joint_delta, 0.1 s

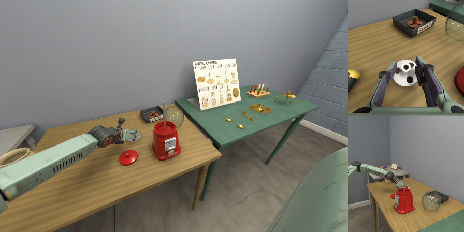R joints -57 104 98 115 102 28 -27, 813 -129 48, 57 -54 -62, -68 -73 0, 46. Torso joints 618. Base. Camera 230 -49 521, 70 -46 -55, -55 -83 0

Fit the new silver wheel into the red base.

R503492507499517499491500
